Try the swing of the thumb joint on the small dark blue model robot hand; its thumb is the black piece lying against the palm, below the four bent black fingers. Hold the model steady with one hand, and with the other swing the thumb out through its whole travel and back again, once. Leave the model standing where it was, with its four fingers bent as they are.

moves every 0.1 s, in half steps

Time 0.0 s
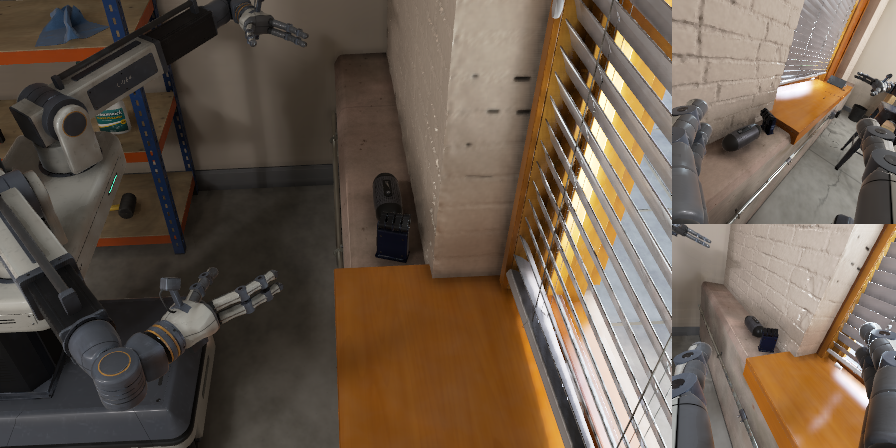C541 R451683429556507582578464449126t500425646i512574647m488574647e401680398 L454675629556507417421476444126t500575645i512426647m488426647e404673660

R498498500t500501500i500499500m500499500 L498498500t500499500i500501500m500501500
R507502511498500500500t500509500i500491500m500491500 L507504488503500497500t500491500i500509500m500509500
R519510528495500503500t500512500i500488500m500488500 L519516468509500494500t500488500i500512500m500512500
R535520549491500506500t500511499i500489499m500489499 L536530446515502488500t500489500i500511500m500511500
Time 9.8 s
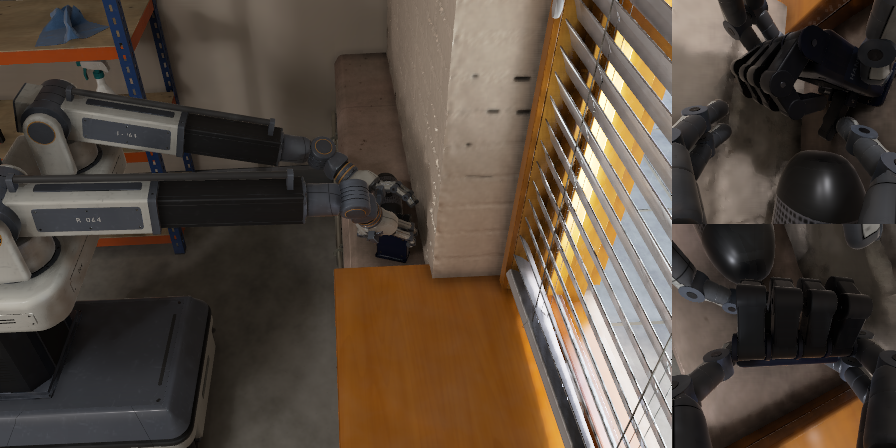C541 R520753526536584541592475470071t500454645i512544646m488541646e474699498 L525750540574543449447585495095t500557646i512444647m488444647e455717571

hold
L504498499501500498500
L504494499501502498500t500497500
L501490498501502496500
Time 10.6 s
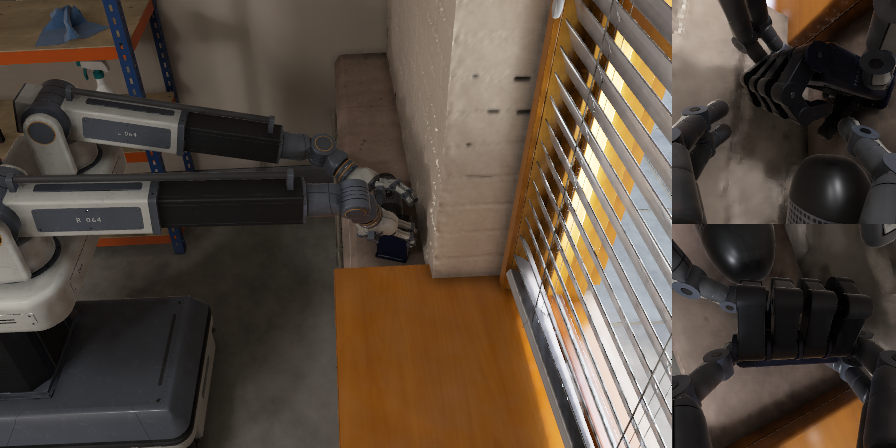C541 R520753526536584541592475470071t500454645i512544646m488541646e474699498 L524746539573542446450587500096t500557645i512444647m488444647e455715571

L493478479504510491500
L492482475502510493500
L492488477502508493500
L493492481502506493500t500496501
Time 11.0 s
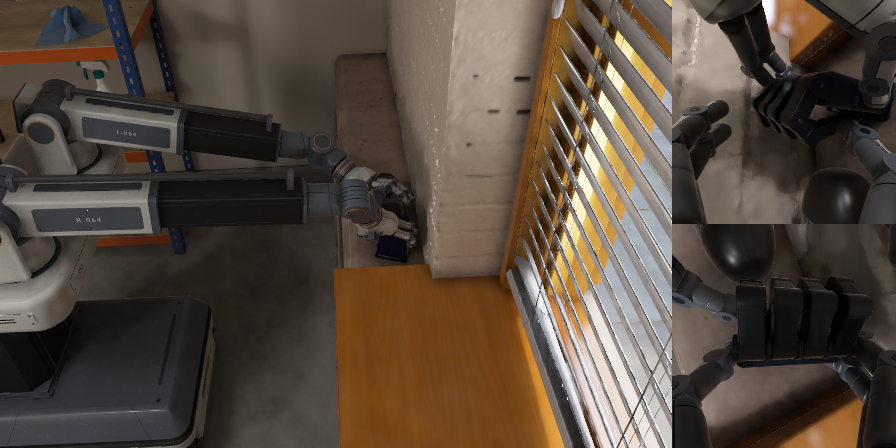C541 R520753526536584541592475470071t500455645i512544646m488541646e474699498 L523744535571541443454588505096t500557645i512444647m488444647e455713570

L497496486501504496500
L498496490
L491496498
L484496504
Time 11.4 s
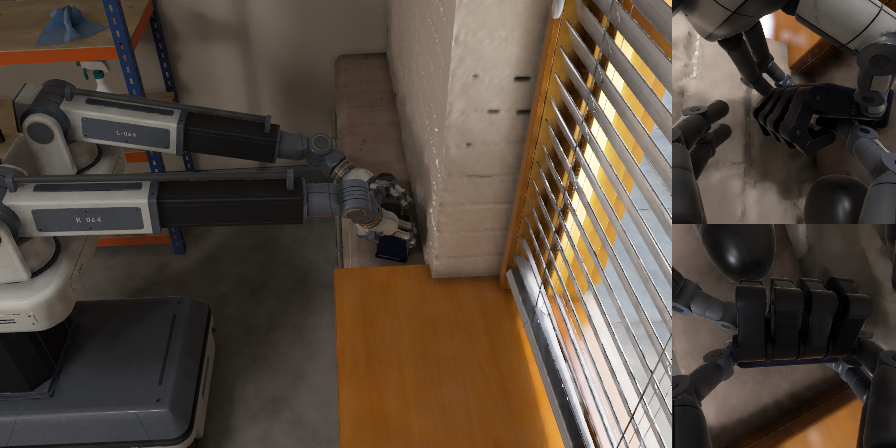C541 R520753526535584541592476471071t500454645i512544646m488541646e474699498 L522743533570540442455589507095t500556646i512444647m488444647e454713569

L479494514
L473490523t500499500
L463478540t500502500
L456468553t500503499
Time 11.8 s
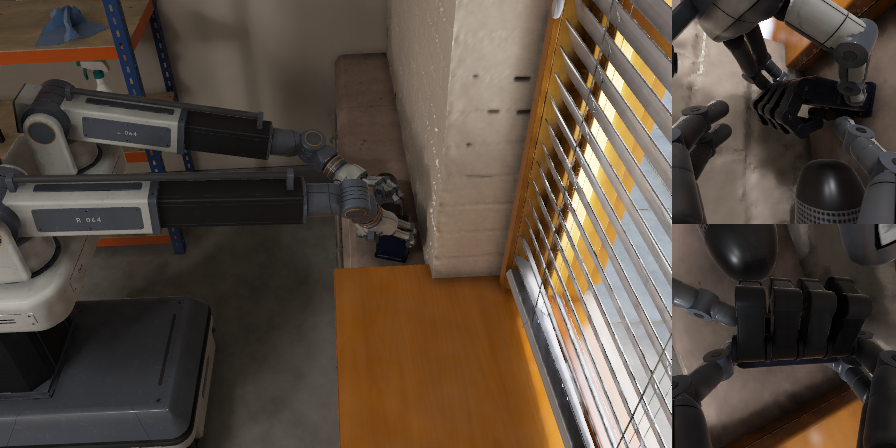C541 R520753526535584542593476471071t500454645i512544646m488541646e474699498 L517742537571540442455589507092t500554646i512444647m488444647e448712573

L460466555
L470474545
L482484527t500501500
hold
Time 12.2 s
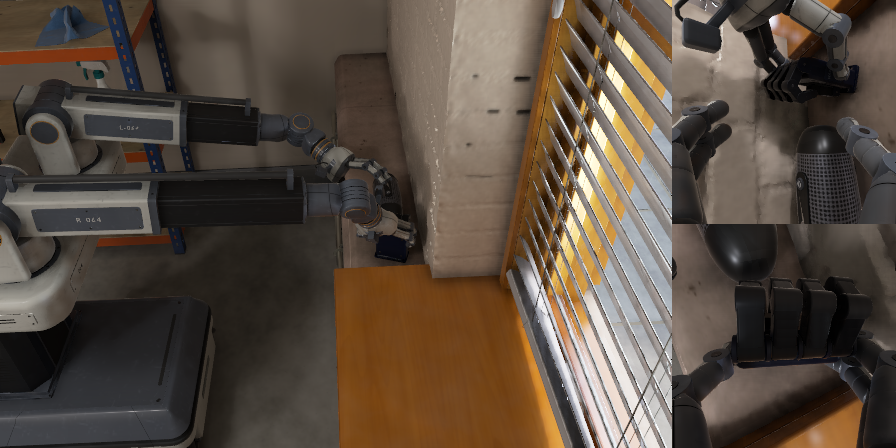C541 R520753526535584542593476471071t500454645i512544646m488541646e474699498 L510737547571540442455589507095t500557645i512444647m488444647e442707580

L498496500
hold
Rt500514499i500487499m500488499 L498496500
R498498500t500505500i500496500m500496500 L497490505500500502500
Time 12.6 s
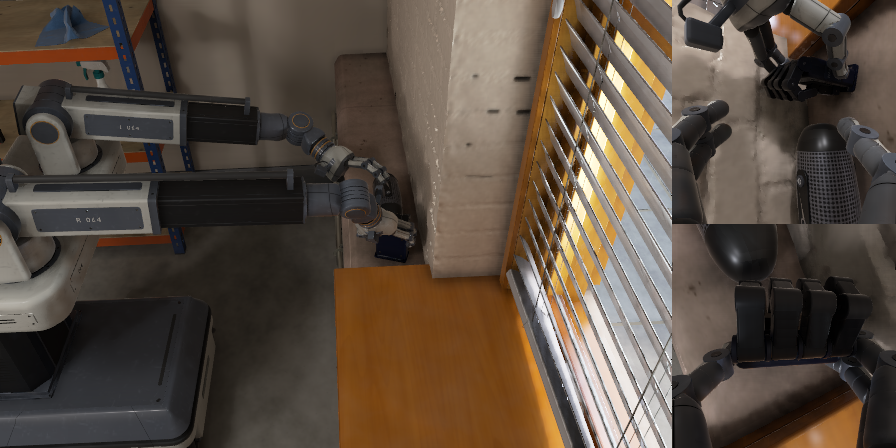C541 R520753526535584542593476471071t500454645i512544646m488541646e474699498 L510736548571540441455589507096t500557645i512444647m488444647e442707581

Rt500499500i500501500m500501500 L494484510501502504500
R498496500t500498500i500502500m500502500 L491478513501502506500
Rt500497500i500503500m500503500 L489474513501502506500
R498494500t500496500i500504500m500504500 L487472514502502508500
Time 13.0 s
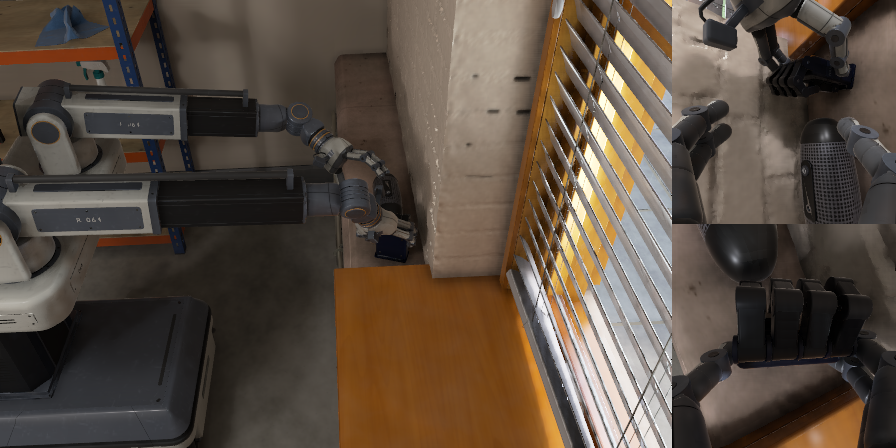C541 R520753526535584541593476471077t500451645i512547646m488544646e474699498 L508732550568543441452587508096t500557645i512444647m488444647e442703583

R498492499t500492500i500508500m500510500 L487472516502502508500
R494482485t500495500i500506500 L488472518502504508500
R490472468 L487472516503504505500
R485454448 L489474515503504505500
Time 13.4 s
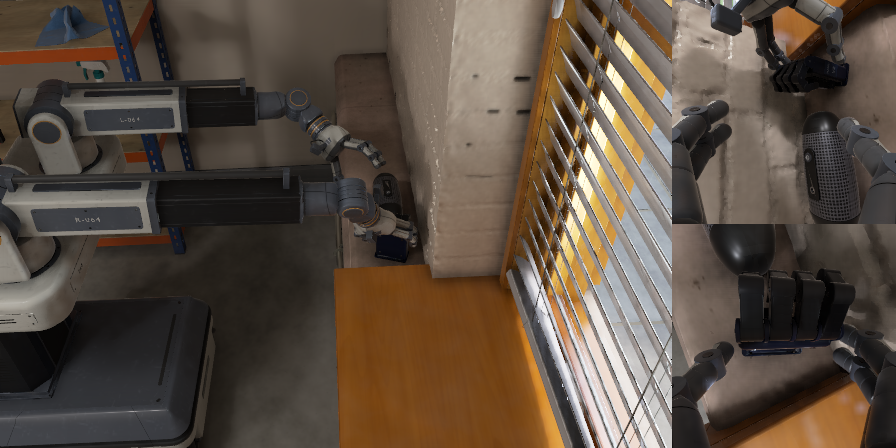C541 R519749522535584541593475471090t500446645i512553647m488553647e473697496 L506727553565548440448585511096t500557645i512444647m488444647e441696586

R479436435 L489472515501502506500
R472422437 L487474516502502508500
R464416449 L487472516502502508500
R452416467 L489472515502504508500
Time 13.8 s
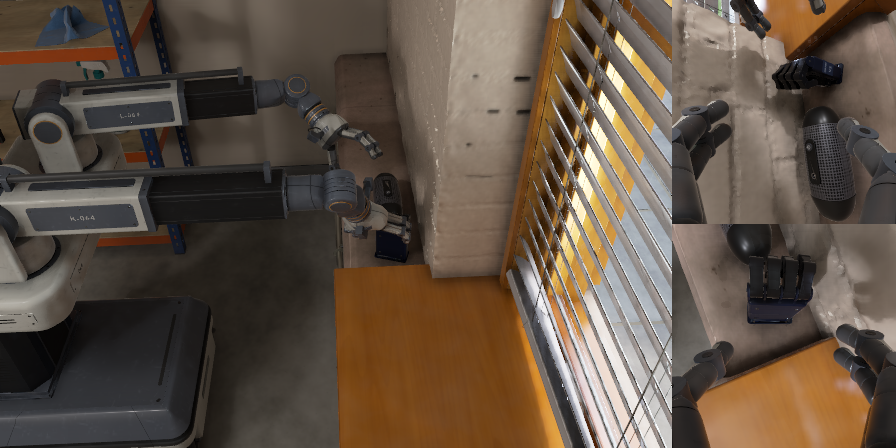C541 R513733510535584541592475471090t500446645i512553647m488553646e467685485 L503722557561552440443581513096t500557645i512444647m488444647e441690588

R444418481 L489474515501504506500
R443432496 L491478513501502506500
R452450504 L492484508
R472472505 L495490505502502501500
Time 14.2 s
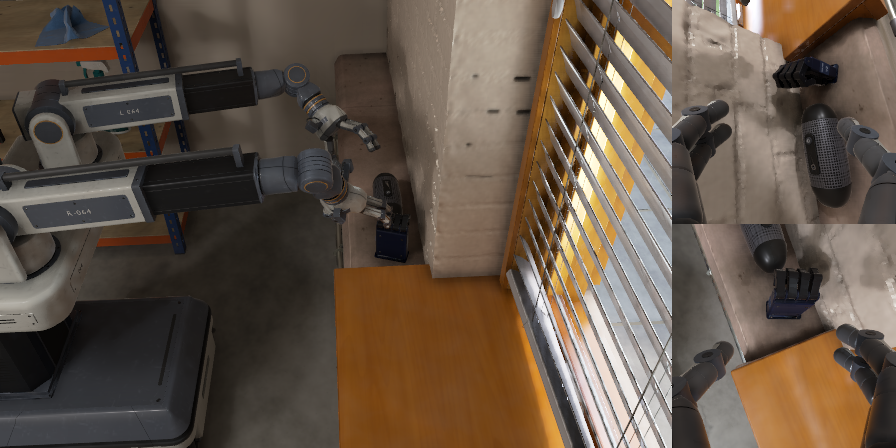C541 R502721509536584541592475471090t500446645i512553647m488553646e456673484 L502719559558555440441579515096t500557645i512444647m488444647e442685591

hold
L500496500500500500500
R498498500
L498498499
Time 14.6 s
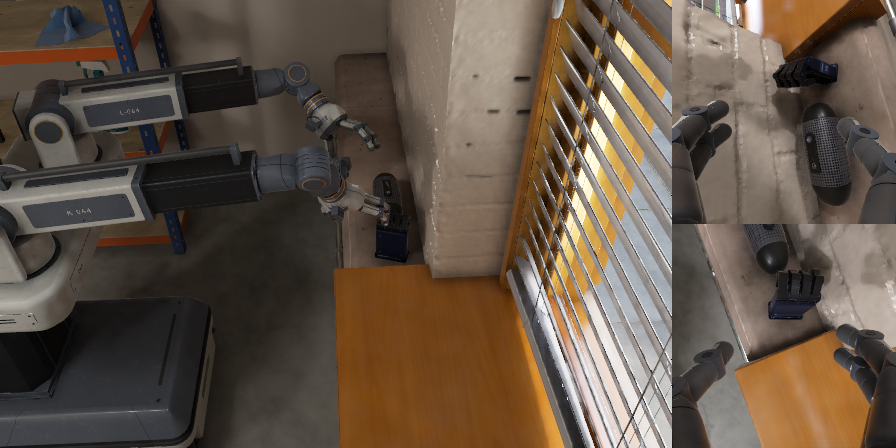C541 R502721509535584541593475471090t500446645i512553647m488553646e455672484 L502719559558555440441579515096t500557645i512444647m488444647e442685591

hold
hold
hold
hold
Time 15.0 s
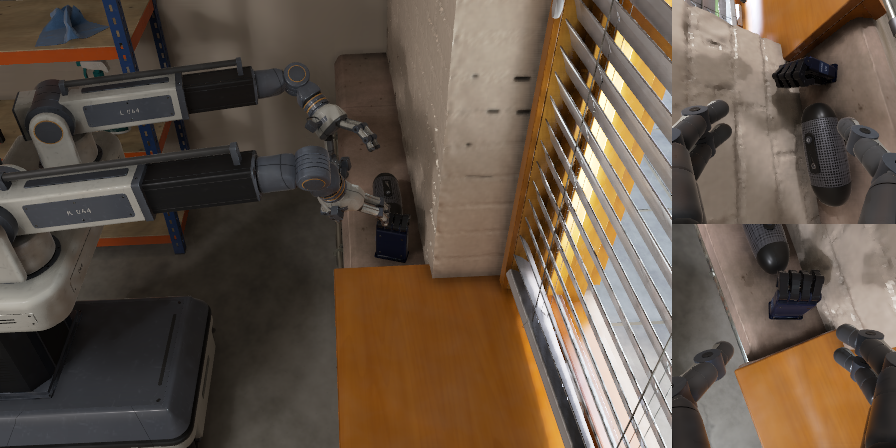C541 R502721509535584541593475471090t500446645i512553647m488553646e455672484 L502719559558555440441579515096t500557645i512444647m488444647e442685591

hold
hold
hold
hold
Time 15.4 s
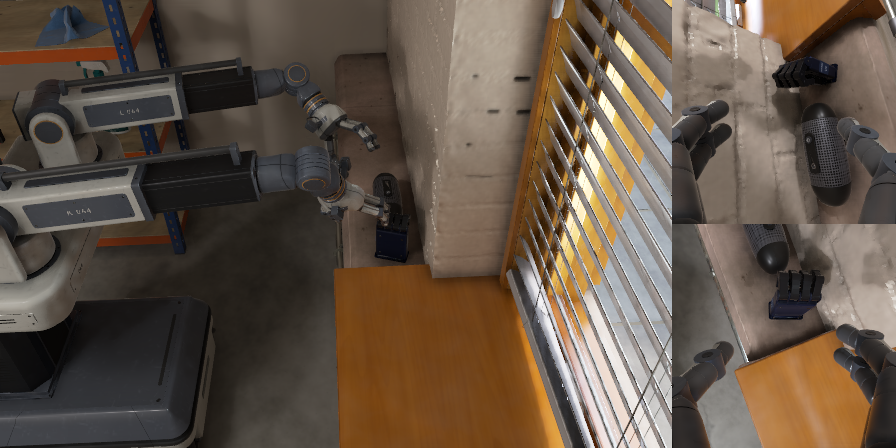C541 R502721509535584541593475471090t500446645i512553647m488553646e455672484 L502719559558555440441579515096t500557645i512444647m488444647e442685591

done
